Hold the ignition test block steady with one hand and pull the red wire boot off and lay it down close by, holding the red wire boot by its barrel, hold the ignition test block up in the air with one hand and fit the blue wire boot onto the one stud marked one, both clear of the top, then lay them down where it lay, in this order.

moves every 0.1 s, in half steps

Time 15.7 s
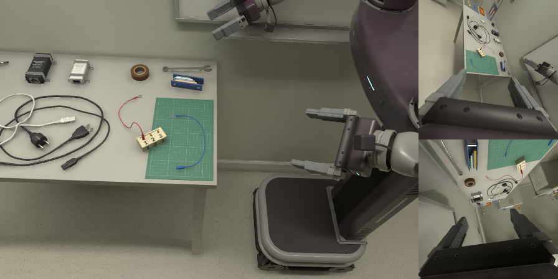C555 R508650449415551483513490401094e563552457 L550633342428550548529458586094e592536313

R502498501 L503498500
R502504501 L502504501
R503518500e500520500 L502518501e498520499
R501534498e498536499 L500534500e498536499
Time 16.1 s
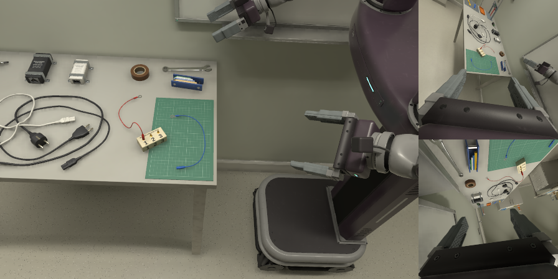C555 R508653449415551483513490401094e562554457 L550636342428550548529458586094e591538312

R500548500e497548500 L501548498e498550496
R500550500e496552502 L501552498e497552495
R502548501e499550502 L503548500e500550500
R503544500e501546498 L502544501e502544501
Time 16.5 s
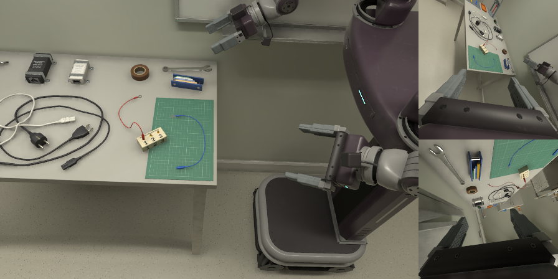C555 R508662449415551483513490401094e562564457 L549645341428550548529458586094e591548312

R503536500e504538498 L502536501e503538505
R503522500e507524498 L502522501e506524508
R502506501
L503500500
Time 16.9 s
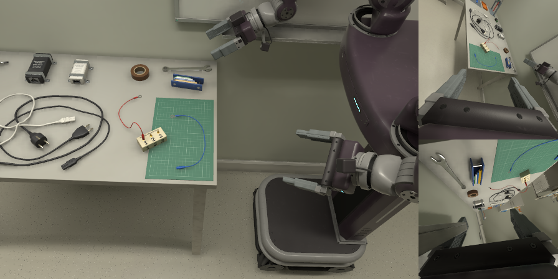C555 R508667449415551483513490401094e563569457 L549651342428550548529458586094e592553313

hold
hold
hold
R491510516498512496460 L496502502
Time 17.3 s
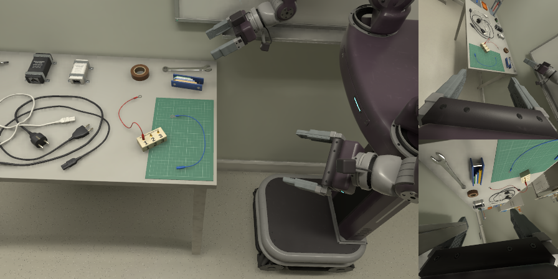C555 R508668449415551484512490401094e563569457 L549651342428550548529458586094e592553313

R481522534497524492460 L490504505499502502500
R475530547495532488460 L485506508497504503500
R475536550493534486486 L482508508496506502500
R476542548493536486500 L477512511496506502500
